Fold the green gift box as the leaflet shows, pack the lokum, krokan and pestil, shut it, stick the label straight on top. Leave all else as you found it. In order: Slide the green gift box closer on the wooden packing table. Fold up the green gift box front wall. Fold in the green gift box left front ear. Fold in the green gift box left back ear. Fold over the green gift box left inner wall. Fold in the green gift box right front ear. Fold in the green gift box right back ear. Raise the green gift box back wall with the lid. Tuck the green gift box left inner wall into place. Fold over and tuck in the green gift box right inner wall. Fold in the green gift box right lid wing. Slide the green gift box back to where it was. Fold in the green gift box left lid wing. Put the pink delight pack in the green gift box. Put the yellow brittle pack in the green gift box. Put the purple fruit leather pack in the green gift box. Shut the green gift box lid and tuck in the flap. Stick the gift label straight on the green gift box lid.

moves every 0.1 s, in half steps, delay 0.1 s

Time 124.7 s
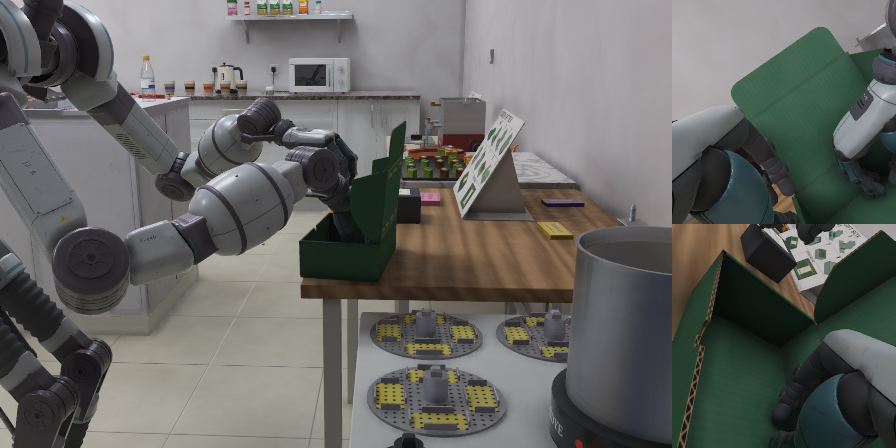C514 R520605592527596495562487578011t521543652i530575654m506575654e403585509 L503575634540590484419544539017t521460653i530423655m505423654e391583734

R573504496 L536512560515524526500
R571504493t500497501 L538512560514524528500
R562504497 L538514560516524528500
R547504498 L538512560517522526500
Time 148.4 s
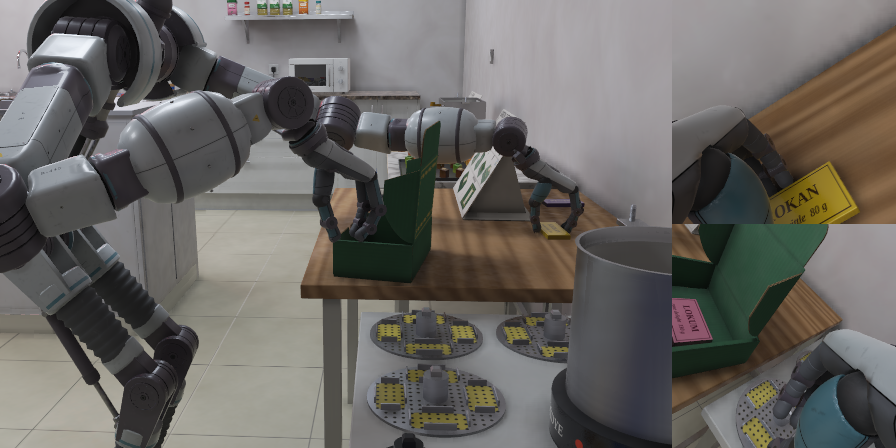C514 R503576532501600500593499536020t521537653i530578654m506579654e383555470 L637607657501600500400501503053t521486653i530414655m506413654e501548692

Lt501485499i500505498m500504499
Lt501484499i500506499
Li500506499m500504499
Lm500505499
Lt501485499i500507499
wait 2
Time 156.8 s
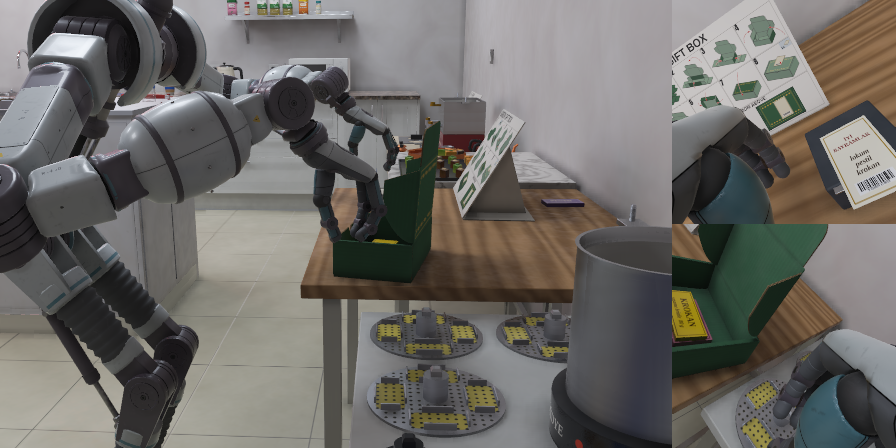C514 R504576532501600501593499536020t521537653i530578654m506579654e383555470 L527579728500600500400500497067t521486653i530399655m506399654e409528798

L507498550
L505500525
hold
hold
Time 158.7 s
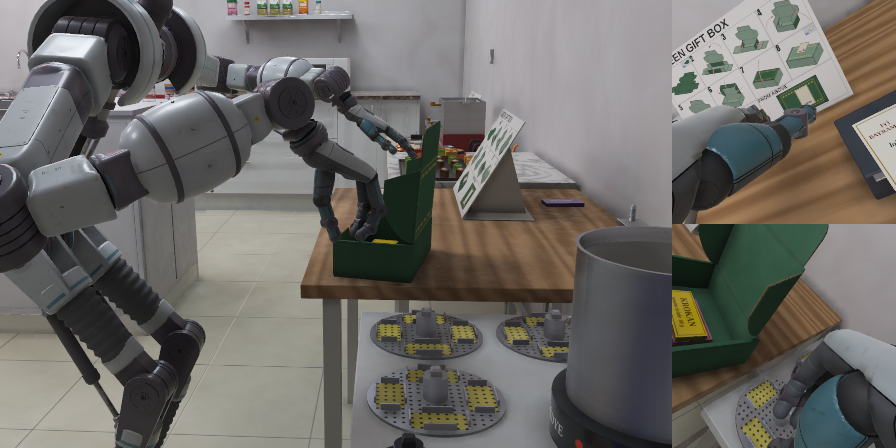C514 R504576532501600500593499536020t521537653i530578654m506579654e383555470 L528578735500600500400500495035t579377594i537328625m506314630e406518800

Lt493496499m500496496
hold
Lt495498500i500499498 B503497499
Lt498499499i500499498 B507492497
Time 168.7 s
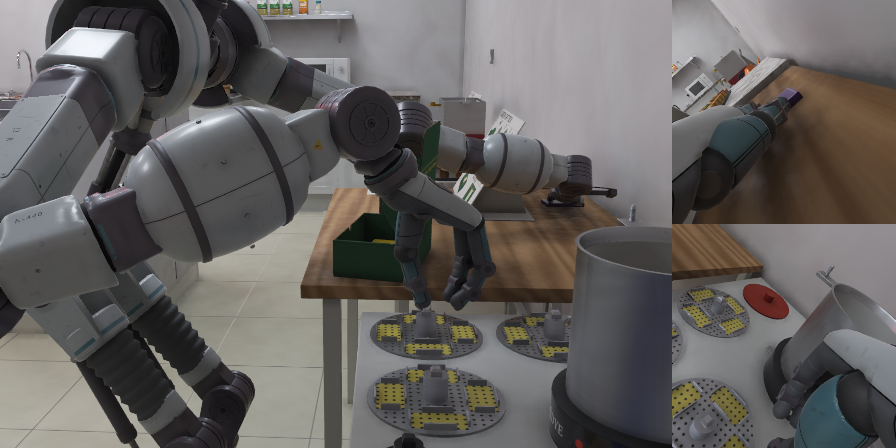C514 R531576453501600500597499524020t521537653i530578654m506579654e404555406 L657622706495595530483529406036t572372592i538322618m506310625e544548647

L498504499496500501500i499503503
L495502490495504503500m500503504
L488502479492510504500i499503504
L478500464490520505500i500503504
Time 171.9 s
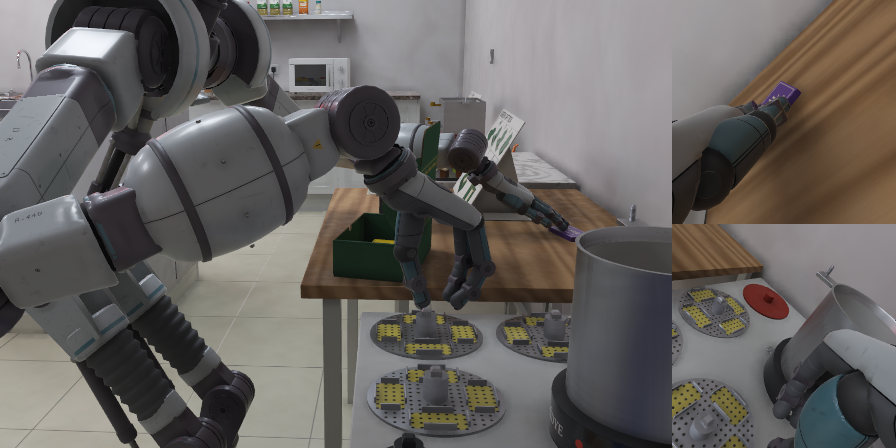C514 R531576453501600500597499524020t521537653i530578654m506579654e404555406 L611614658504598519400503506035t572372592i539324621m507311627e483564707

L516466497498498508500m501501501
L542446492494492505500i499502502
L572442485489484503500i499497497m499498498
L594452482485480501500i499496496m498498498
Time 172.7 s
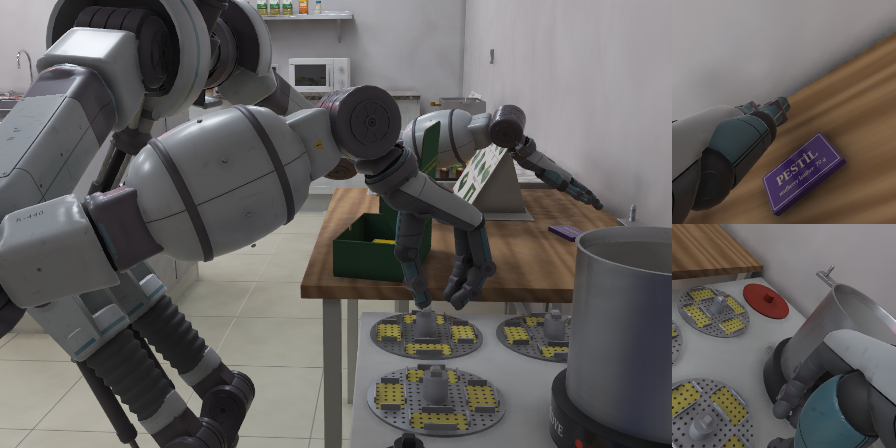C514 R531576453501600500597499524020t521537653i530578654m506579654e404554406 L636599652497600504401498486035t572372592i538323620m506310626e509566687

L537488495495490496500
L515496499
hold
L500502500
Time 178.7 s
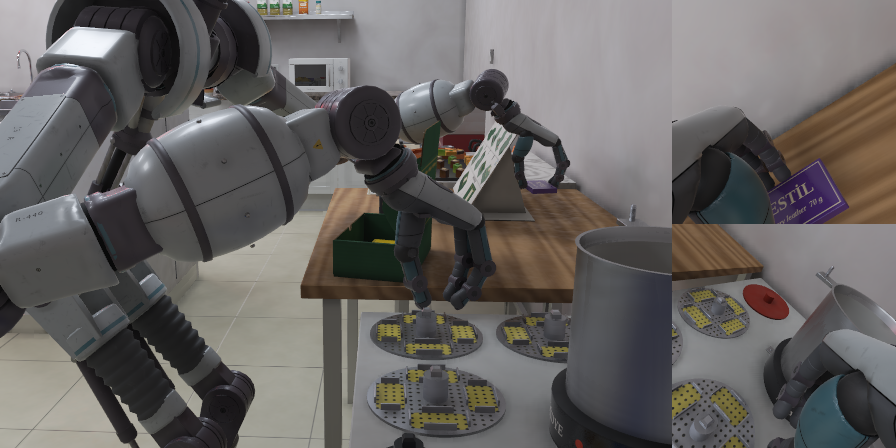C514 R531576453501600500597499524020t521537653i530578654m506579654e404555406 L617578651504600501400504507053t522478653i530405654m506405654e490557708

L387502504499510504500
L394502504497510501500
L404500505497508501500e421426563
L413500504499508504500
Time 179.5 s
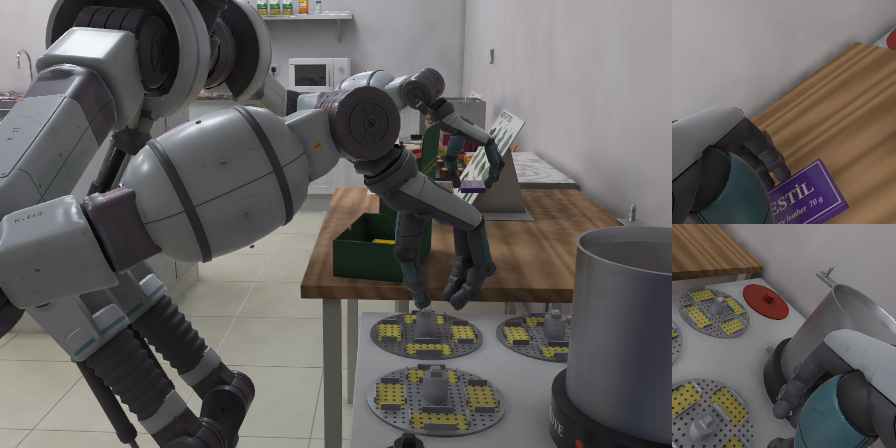C514 R531576453501600500597499524020t521537653i530578654m506579654e404555406 L580578652503600500402503519053t522478653i530405654m506405654e460544725

L480498502499502502500
L495502503t499488498
hold
hold
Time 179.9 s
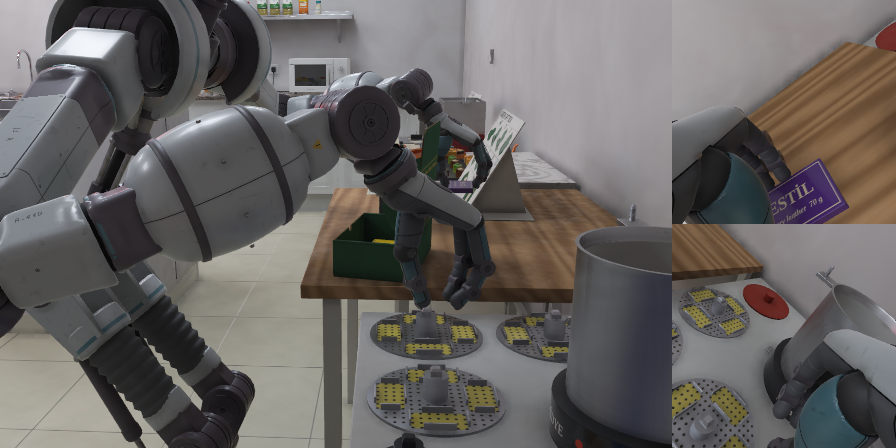C514 R531576453501600500597499524020t521537653i530578654m506579654e404555406 L576577652503600499402503521053t521478653i530405654m506404654e458545725

hold
B496502499
B489506498
B481512497
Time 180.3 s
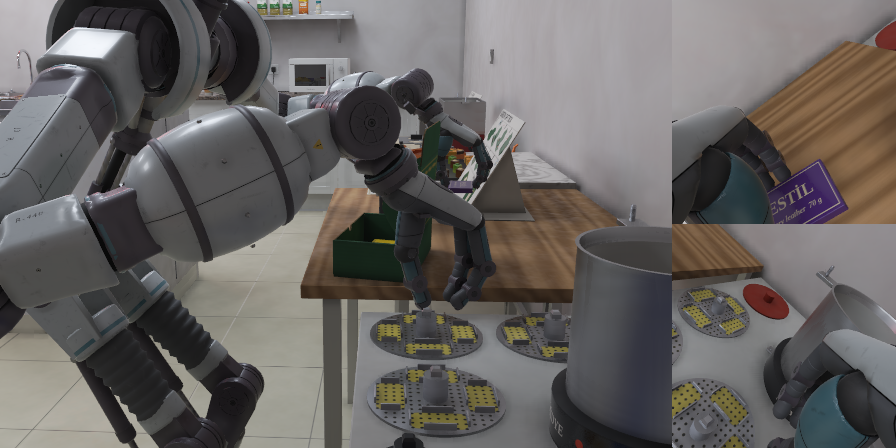C514 R530576453501600500597499524020t521537653i530578654m506579654e402555407 L576578652502600500402502521053t520478653i530405654m506404654e457544727

B472517496
Lt501489499 B464521495
B457525493
B452529492
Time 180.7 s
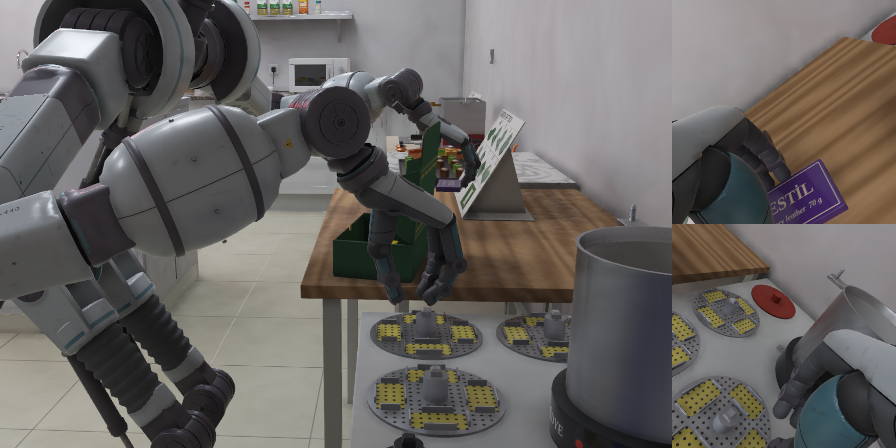C514 R519576461501600500597499523020t521537653i530578654m506579654e388555417 L566578659502600499402502522053t520478653i530405654m506404654e448544736

B447533491
B443535491
B439537490
B437538490
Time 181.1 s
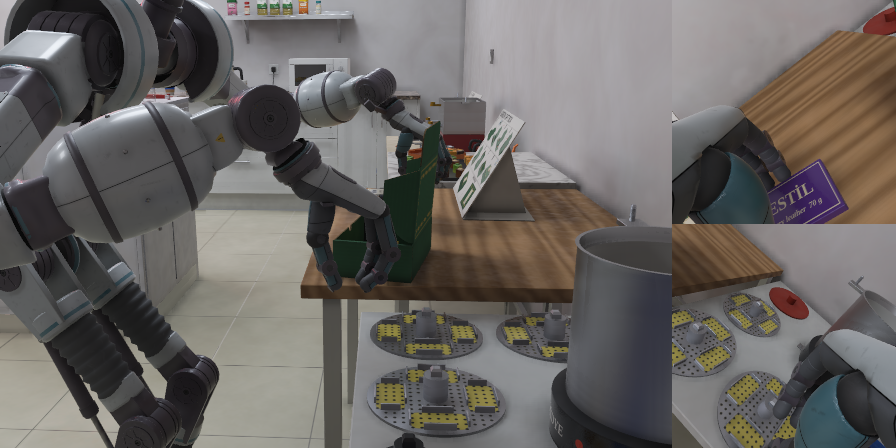C514 R497576475501600500598499521020t521537653i530578654m506579654e365555436 L550578672502600499403502524053t520478653i530405654m506404654e432544753

B435539489
B436539490
L500500500 B437539490
Lt502488498 B439537490
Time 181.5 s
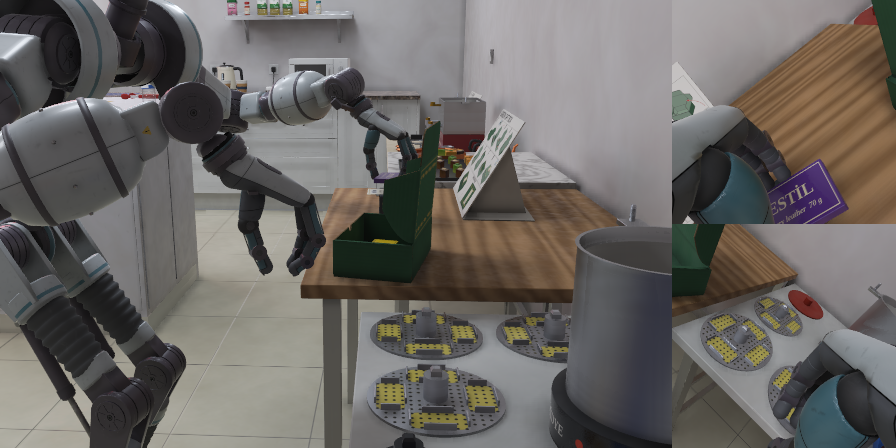C514 R472576493501600500598499518020t521537653i530578654m506579654e339555457 L530577689502600499404503527053t520478653i530405654m506404654e415544772

B441535490
B446533491
B451530492
B457526493
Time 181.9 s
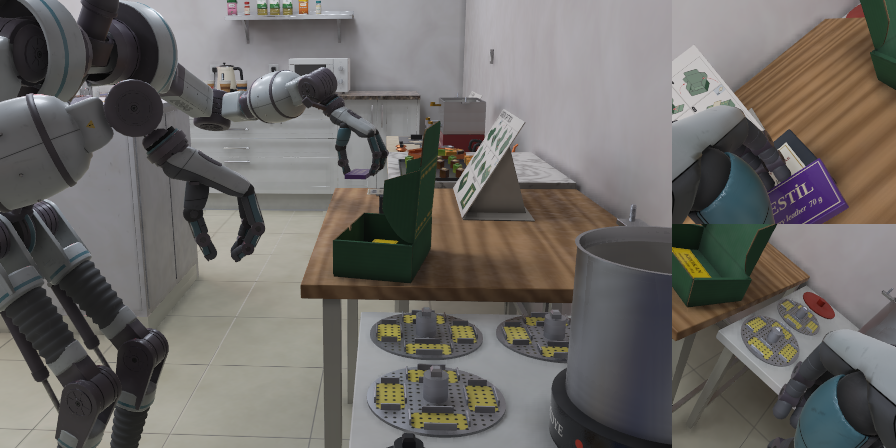C514 R452575508501600500599499515020t521537653i530578654m506579654e321555472 L515577702503600499404503529053t521478653i530405654m506404654e404545786

B464521494
B471517496
B479512497
B487508498
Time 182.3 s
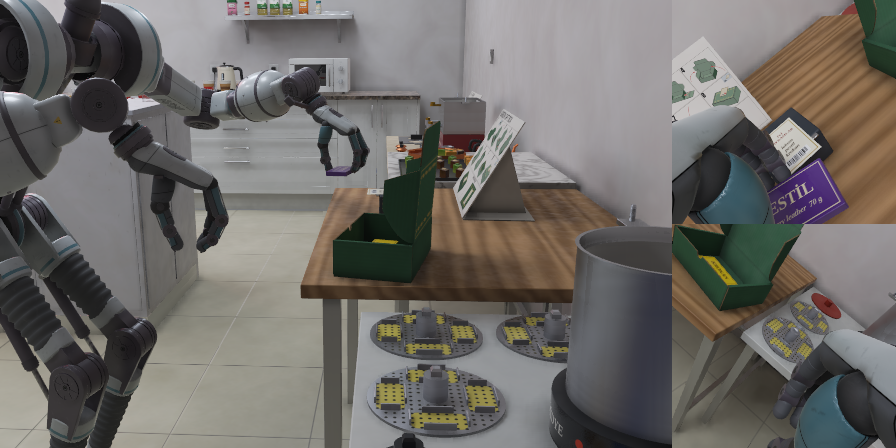C514 R437575519502600500599498514020t521537653i530578654m506579654e306555486 L504577712503600499405503531053t521478653i530405654m506404654e395545798

hold
hold
Lm500505498
hold
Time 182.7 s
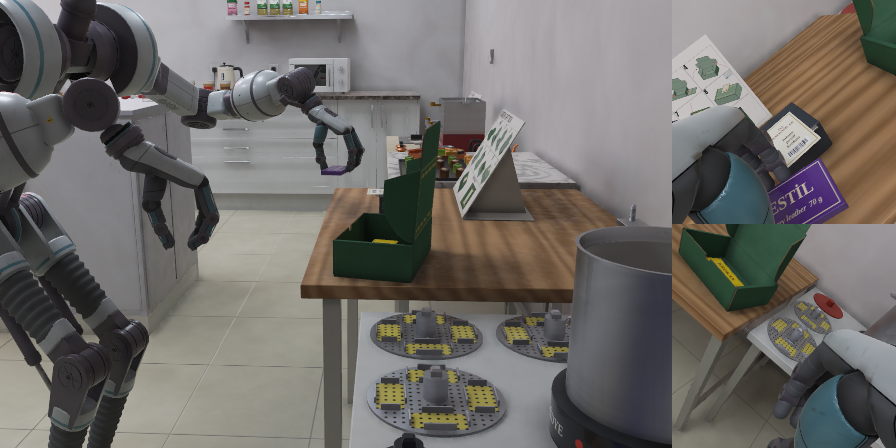C514 R435576521501600500599499513020t521537653i530578654m506579654e303555489 L502578714502600499405503531053t521478653i530405654m506404654e393545800

hold
hold
hold
hold
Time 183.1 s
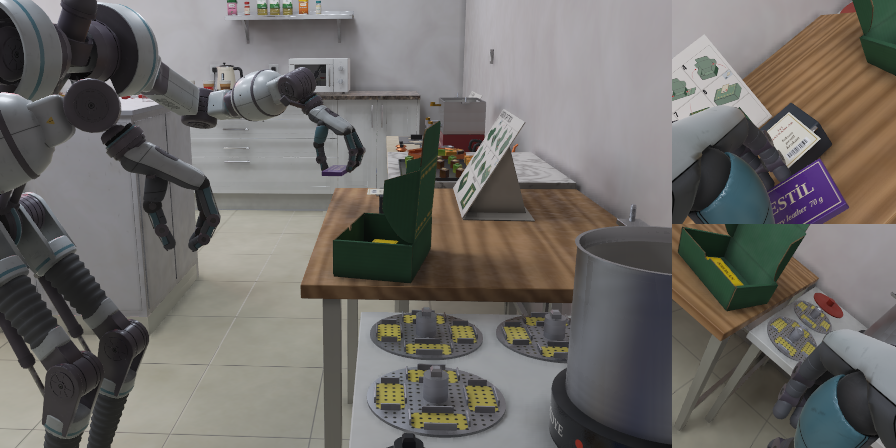C514 R435576521501600500599499513020t521537653i530578654m506579654e303555489 L502577714502600499405503531053t522478653i530405654m506405654e393545800

R514500502501496496500 L505500483500502500500
R529500507504492493500i500501500m500501500 L510500463
R543498511505488491500t501506499i500497499m500499500 L515500446500504500500e552472494
R551500512506486489500t500501500i500499500m500500501 L517502438500504500500e554496481
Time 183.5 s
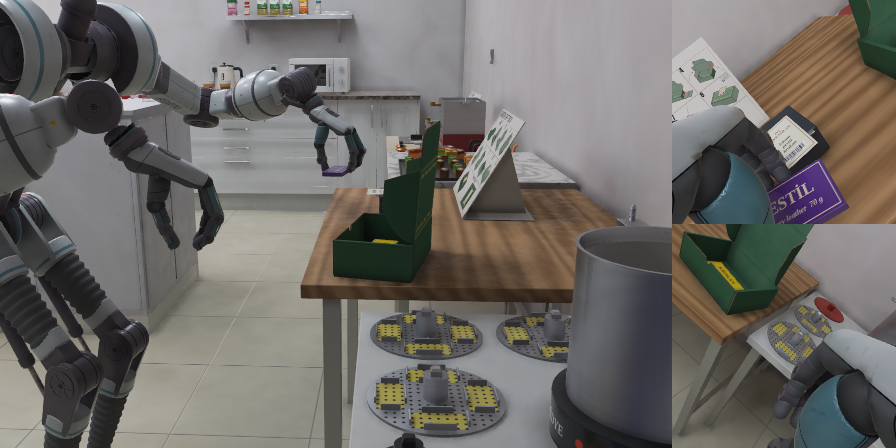C514 R438575522504600502598496517020t521537653i530578654m506579654e307556489 L503578710502600499405503532053t522478653i530405654m506405654e399542799

R555498511506484487500t500501500i500501500 L518500436500506500500e551548459
R562500516509482484500t501508498i500495499m500497499 L518502424498506499500e550602428
R574498519510478482500t500500501i500500501m500498500 L521500412498508499500e560602416
R586498521510476480500t500501500i500499500m500498499 L526498399498508499500
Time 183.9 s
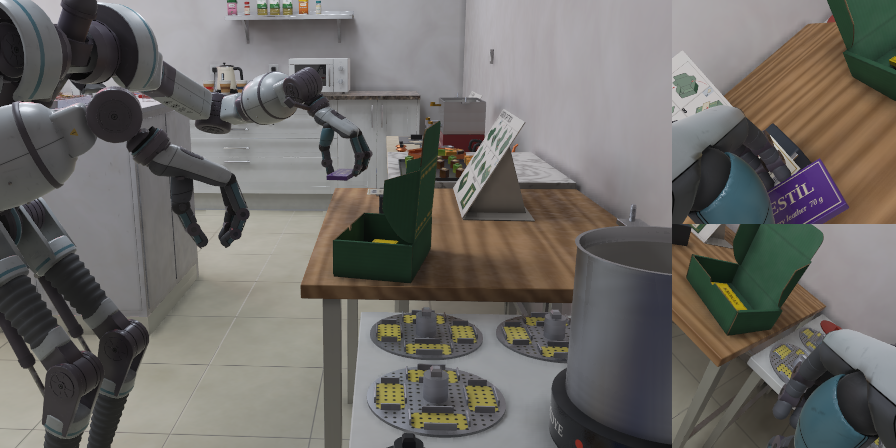C514 R450575526512599507595486528012t522543652i530575654m506577654e317562491 L507578696502600499407502536053t522478653i530405654m506405654e410556788

R594500521513474479500t501507498i500496499m500496499 L529500390500508500500
R598500523514472477500t500498500i500500501m499500500 L530502386500510500500
R600500523514472475500i500502501m500501501 L528502385500510500500
R600498523512472475500t499494502m500502501 L524500386500508500500
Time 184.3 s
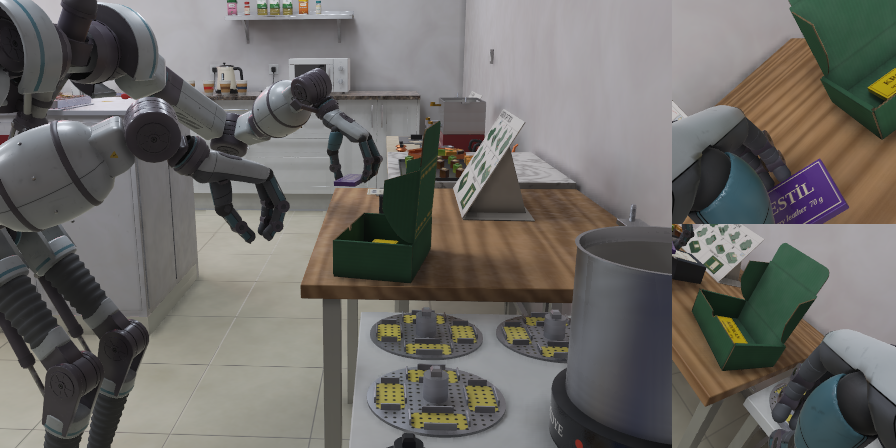C514 R470575530523595518585471543010t522544652i530575655m506575654e334571496 L512578674502600499409502542053t522478653i530405654m506405654e426567769

R599498525512472475500i500501500 L518502384498506499500
R599498525512472476500 L508504383499504497500t500489498
R599500525514472477500 L495510383
R601500526511474478500 L484510384
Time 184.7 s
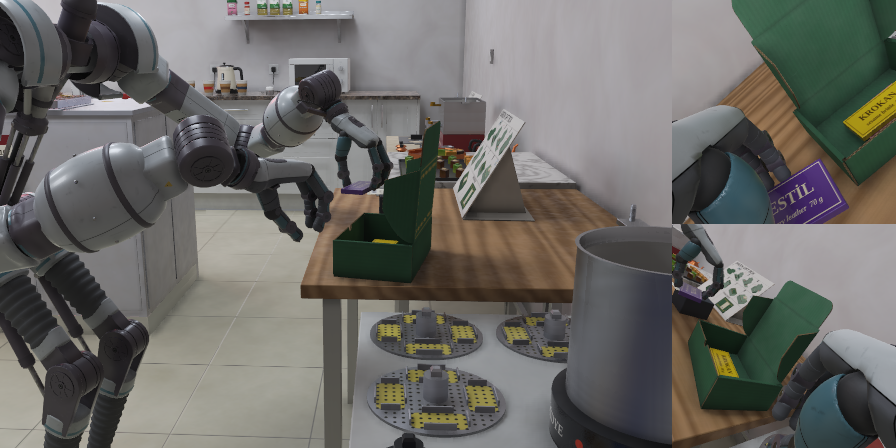C514 R490574536533589532569454556016t521540653i530576655m506576654e354578505 L515579651502600499411502545053t522478653i530405654m506405654e437574749

R601500532510478482500 L477512386
R598498542506484487500 L475512385498498499500
R594498549502492492500 L484512386498494499500
R581500549501498496500 L501512389500492500500
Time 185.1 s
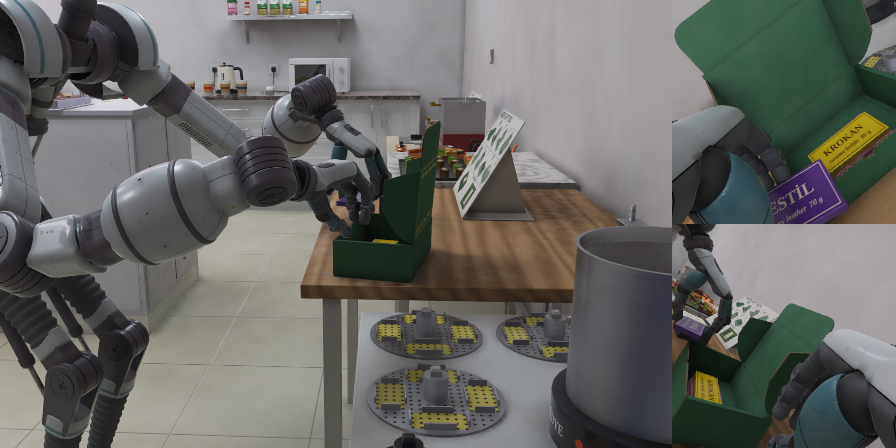C514 R510574544537582543555443561016t521540653i530576655m506576654e376579515 L512582628502600499410502544053t521478653i530405654m506405654e443580730

R561500538 L529510394500488500500
R537500522 L552514403500484500500e535494396
R516500509 L564522411498482499500e528490404
L556540430499486497500e515498427
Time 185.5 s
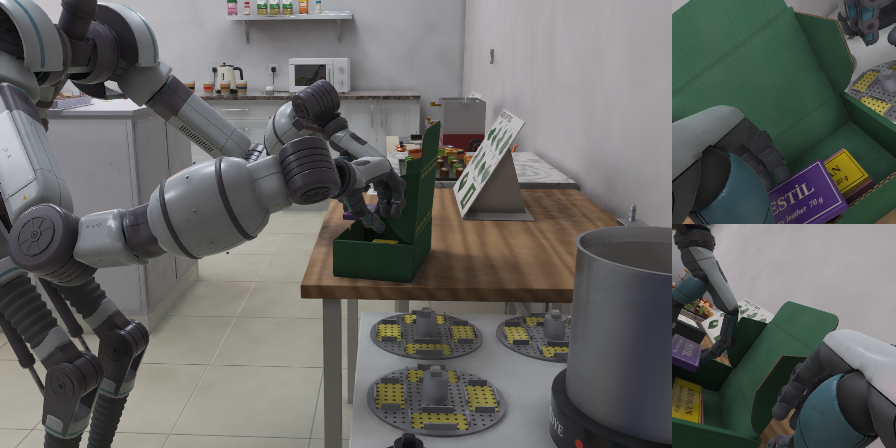C514 R521574550537582544554443561016t521540653i530576655m506576654e384578519 L517584609501600500407501537053t521478653i530405654m506405654e448580713

R498500499 L533568462499492497500e492514464
L512580489
L501564503
L499536504
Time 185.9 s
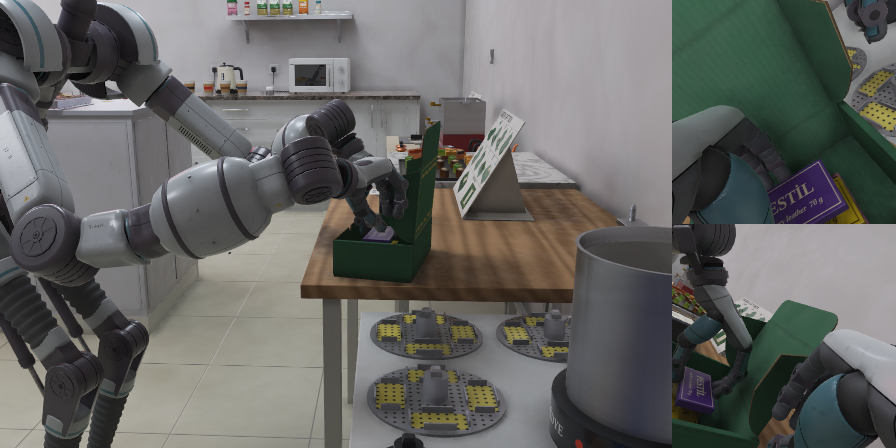C514 R522574551538582543554443561016t521540653i530576655m506576654e384578519 L524597600502600500405502530053t521478653i530405654m506405654e447583704

hold
L499506502
hold
hold
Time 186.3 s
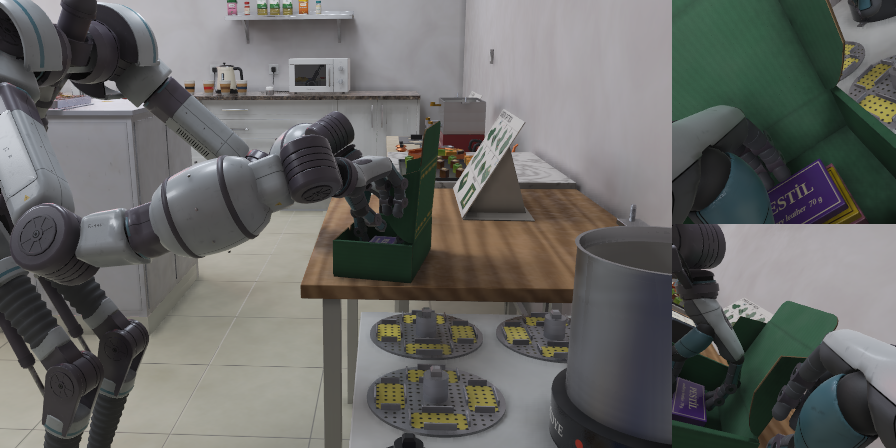C514 R522573551538582543554443561016t521540653i530576655m506576654e384578519 L524600600502600499405502530053t521478653i530405654m506405654e446584704

R504500508 L500506500
R510500516 L500508500
R518500529500502500500
R523498534500504500500 L501508503
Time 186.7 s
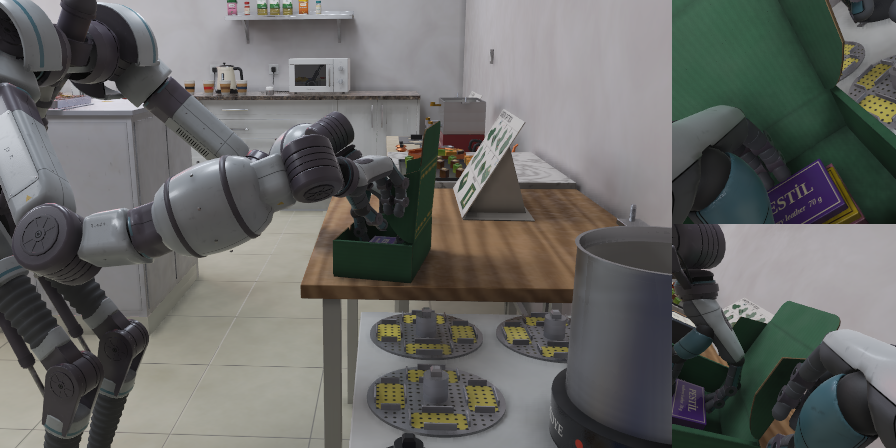C514 R523573553538582543554443561016t521540653i530576655m506576654e385578520 L524600600502600499405502530053t521478653i530405654m506405654e446584704

R514498536500508500500
R502498532500514500500
R496500532500516500500
R498498533501518498500
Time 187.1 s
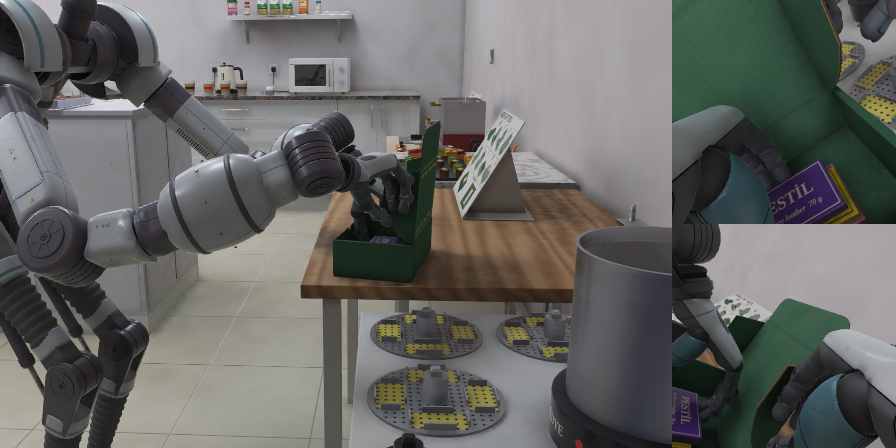C514 R525573560541582540560443556016t521540653i530576655m506576654e384581522 L524600600502600499405502530053t521478653i530405654m506405653e446584704

R504496535499518497500
R508498534500518500500
R513496531500516500500
R518500531500516500500
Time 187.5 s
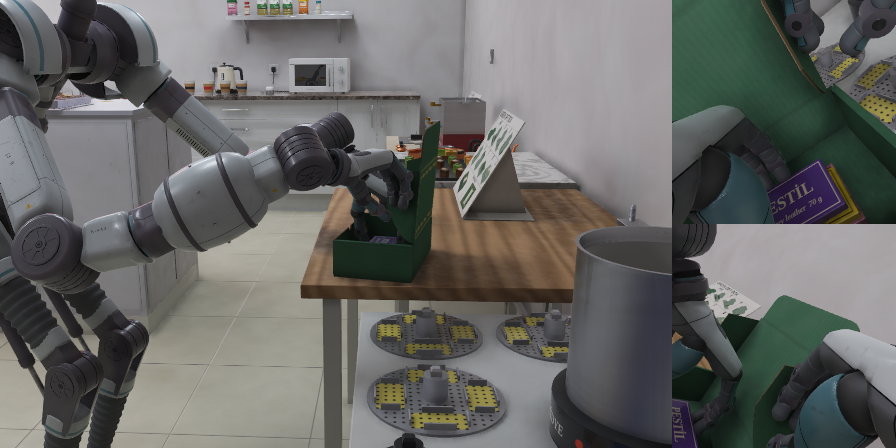C514 R526572566546582534566443548015t521540653i530576655m506574654e382584524 L524600600502600499405502530053t521478653i530405654m506405653e446584704

R520502529500518500500
R525502527500518500500
R531502522498518499500m500503501
R534500519498516499500
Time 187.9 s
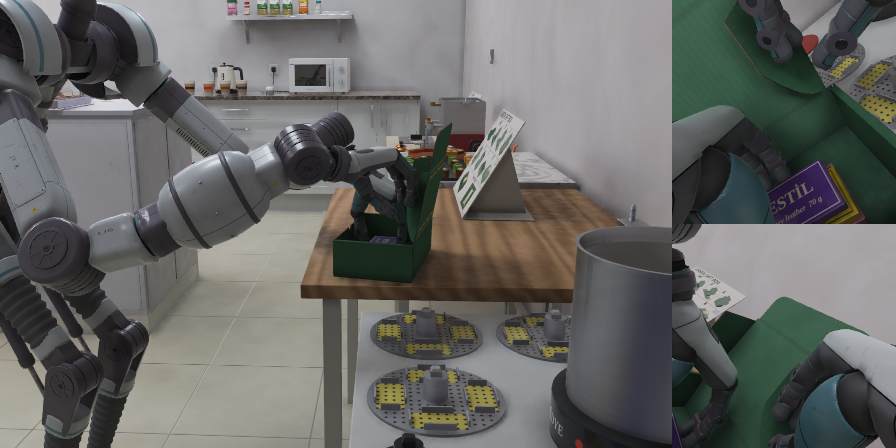C514 R530572571549582530571443541015t521540653i530576655m506574654e383586527 L524600600502600499405503530053t521478653i530405654m506405653e446584704

R535502515498518499500
R536504511500518500500m500504501
R540508506500516500500
R542508501500512500500
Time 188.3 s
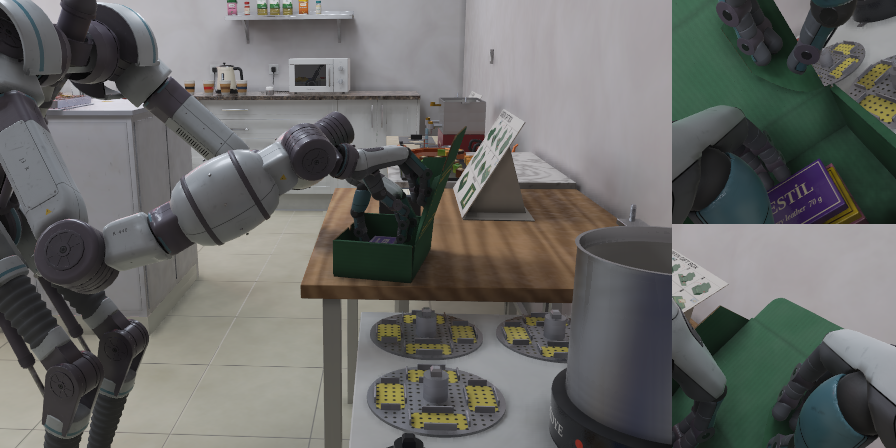C514 R538572573553582523576442531015t521540653i530576655m506576654e388588535 L524600600502600499405503530053t521478653i530405654m506405653e446584704

R535508496
R525506493m499504502
R517504493
R513504493
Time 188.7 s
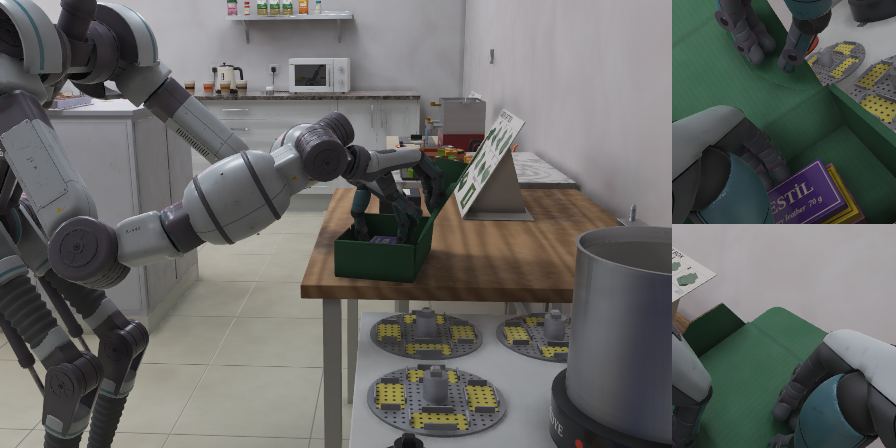C514 R543573573553582521576442529015t521540653i530576655m506576654e391587537 L524600600502600499405503530053t521478653i530405654m506405653e446584704

R509504497
R507504498m500504502
hold
R501504498
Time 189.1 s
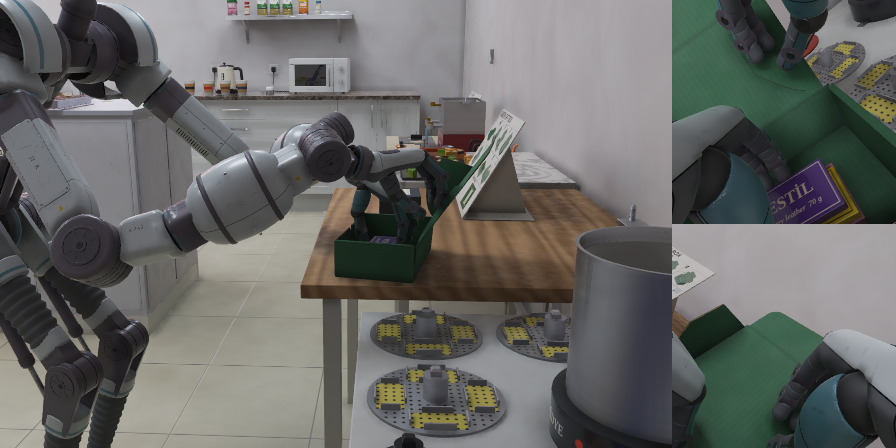C514 R544573572554582521576442529015t521540653i530576655m506575654e392587537 L524600600502600499405503530053t521478653i530405654m506405653e446584704

R491502501
R478498503500496500500m500505502
R463498505500492500500
R451498501499488502500
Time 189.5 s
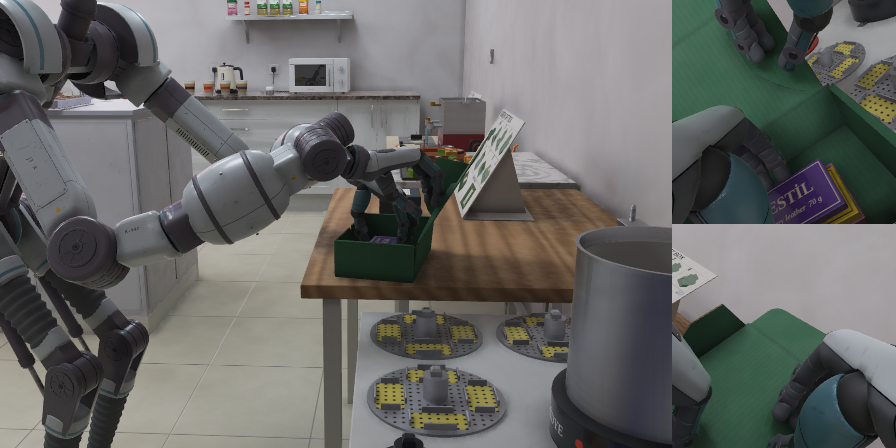C514 R541573573554582522576442530017t521540653i530576655m506578655e391587536 L524600600502600499405503530053t521478653i530405654m506405653e446584704

R441500494499480502500
R438504483499474502500m500500501
R446506466502468501500m500499500
R458506453502466501500m500498499
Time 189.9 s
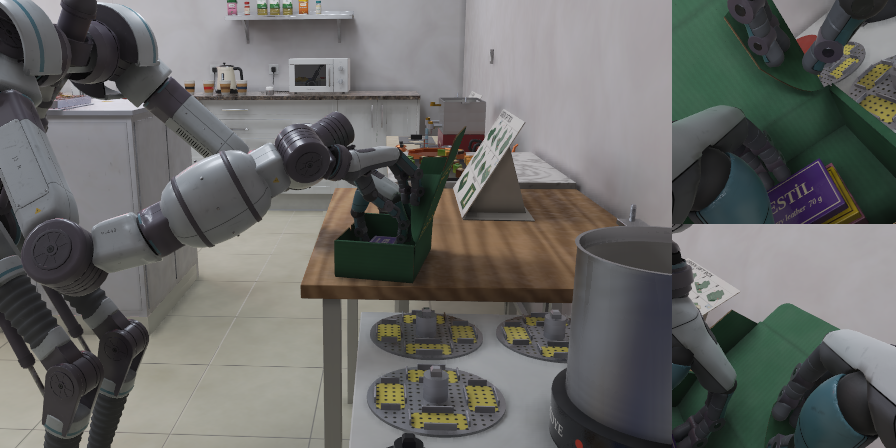C514 R529573571550582528571443541017t521540653i530576655m506580656e383587529 L524600600502600499405503530053t521478653i530405654m506405653e446584704

R474504442501466503500m500498499
R483502440501466503500m500498499
R483496440501472503500m500498499
R476492444499484502500
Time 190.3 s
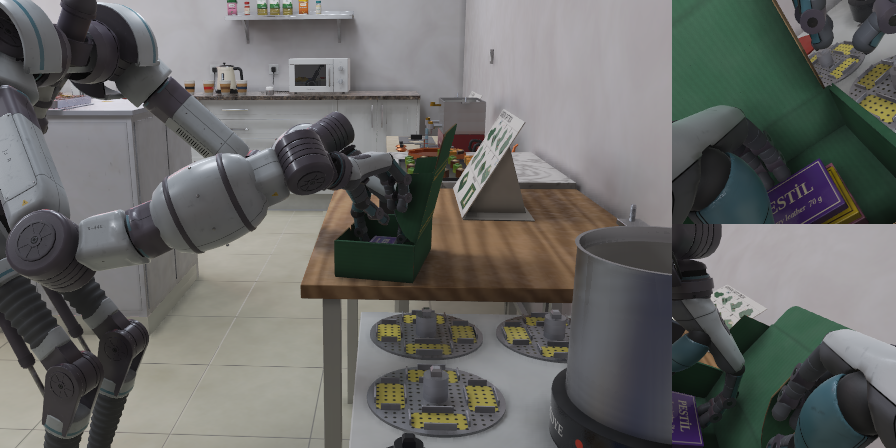C514 R523573560542582539559443556016t521540653i530576655m506577655e382580519 L525600600502600499405503530053t521478653i530405654m506405653e446584704

R456490467499504504500 L499508502
R439486493496522505500
R431482512496530505500
R435480513497528503500
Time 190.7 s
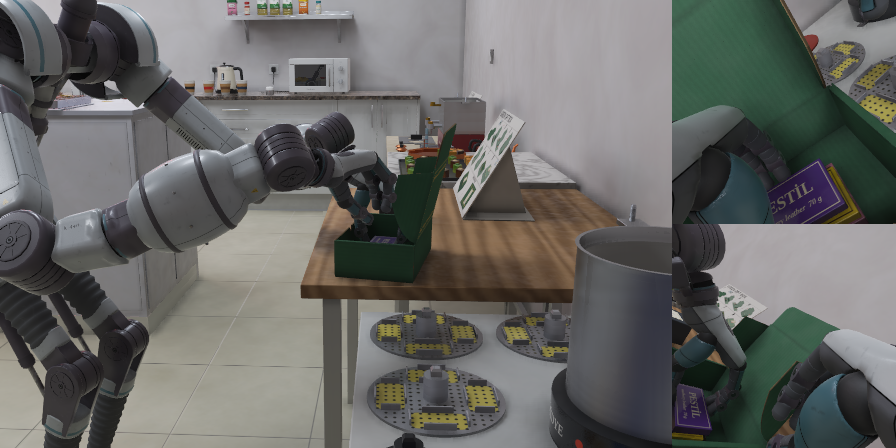C514 R514571556542584535565445553016t521540653i530576655m506576655e375580515 L524600600502600499405503530053t521478653i530405654m506405653e446584704

R453488510497522503500
R471494505499514502500
R487498502
R496500501500502500500
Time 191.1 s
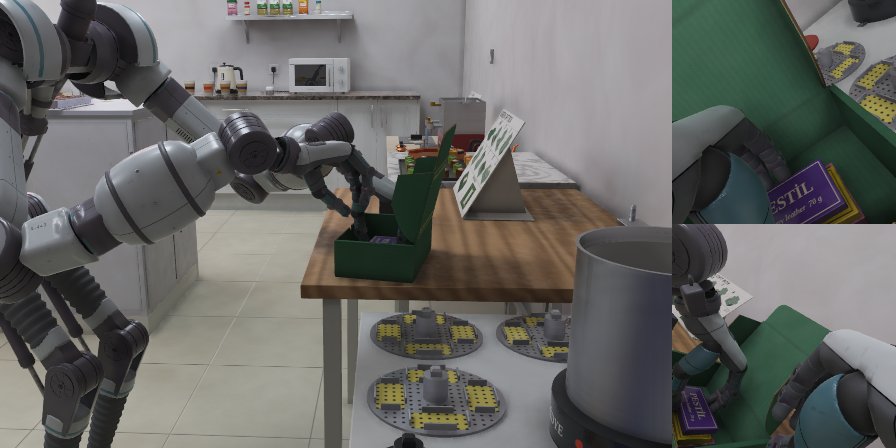C514 R506568557546585528572447544016t521540653i530576655m506576655e363582511 L524600600502600499405503530053t521478653i530405654m506405653e446584704

hold
hold
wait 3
R503502499
hold
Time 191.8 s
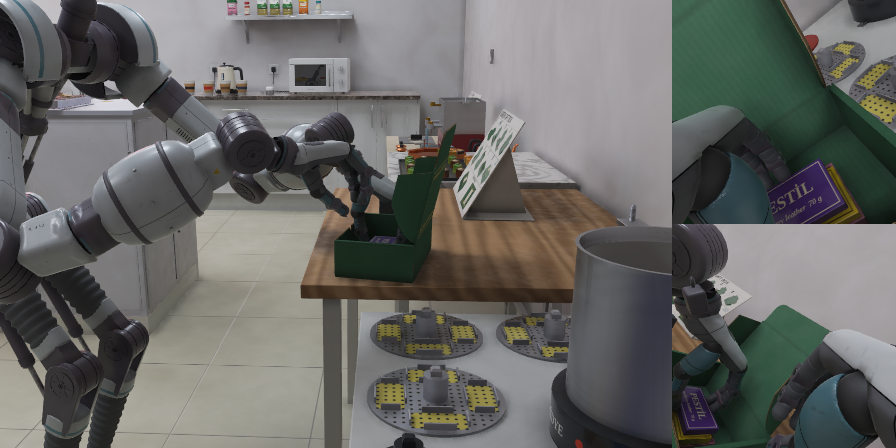C514 R505568557546585527573447544016t521540653i530576655m506576655e362582511 L524600600502600499405503530053t521478653i530405654m506405653e446584704

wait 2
Rt500497500i500503500m500503500 Lt500495500i500504500m501502500
R501500498t500493500i500507500m500506500 L500506500t501500500i500501500m500501500
R501498498t500492500i500507500m500507500 Lt500501500i500499500m500499500
Rt500495500i500505500m500505500 L499502502
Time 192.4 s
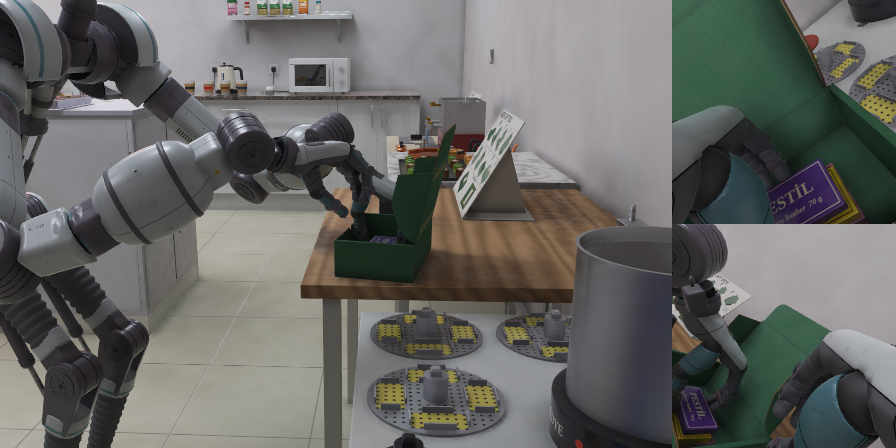C514 R506568557546585527573447544025t521535653i530581655m506581655e362582511 L524600600502600499405503530055t521479653i530404654m506404654e446584704

R498498499 L499486502t500501500i500499500m500499500
R498496499 L499464502i500499500m500499500
R498496499 L499428504t500505500i500495500m500495500
R499496502 L491408510t500509500i500492500m500491500e530468497
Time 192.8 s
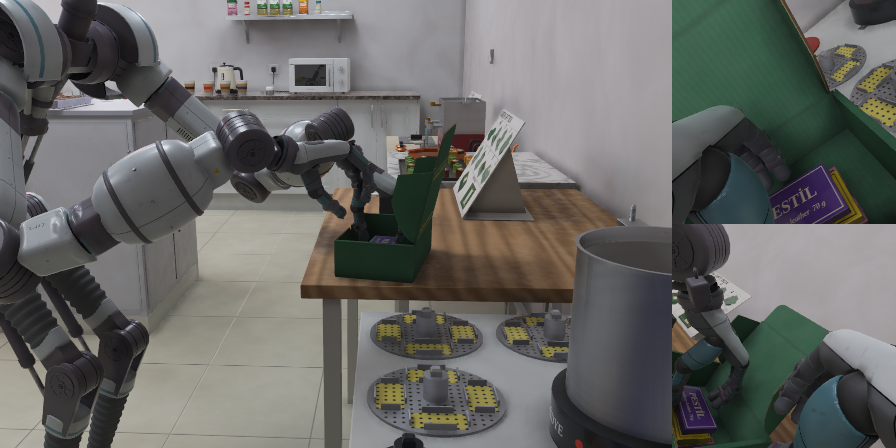C514 R505567557546585527573447544031t521532653i530584655m506584655e362582510 L524594600502600499405503530060t521481653i530402654m506402654e448582704

R503496516499506502500 L468416536i500493500e517478526
R510494535500512506500 L445446569
R517482566499520510500e543516537 L440474596501506503500m500499501
R522468591498528514500e567520555 L452486606501514503500
